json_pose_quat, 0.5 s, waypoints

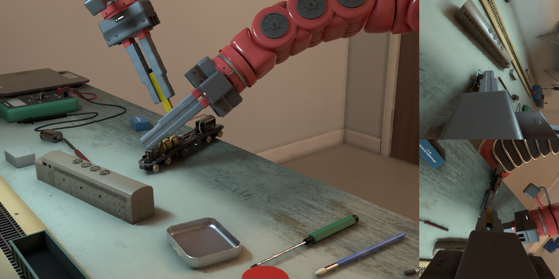R 592 -253 945, -21 38 -90, -54 72 44, 10. L 654 -185 899, 79 -22 -57, 43 -45 78, 0. Camera 991 447 1140, -54 -78 -32, -82 58 -3
{"right": {"position": [0.592, -0.253, 0.945], "rotation": [0.044, 0.299, -0.927, -0.221], "gripper": 0.010}, "left": {"position": [0.654, -0.185, 0.899], "rotation": [0.321, 0.782, 0.415, 0.335], "gripper": 0.000}}

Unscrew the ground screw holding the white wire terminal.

{"right": {"position": [0.591, -0.254, 0.944], "rotation": [0.027, 0.349, -0.909, -0.225], "gripper": 0.001}, "left": {"position": [0.654, -0.185, 0.898], "rotation": [0.320, 0.783, 0.416, 0.334]}}
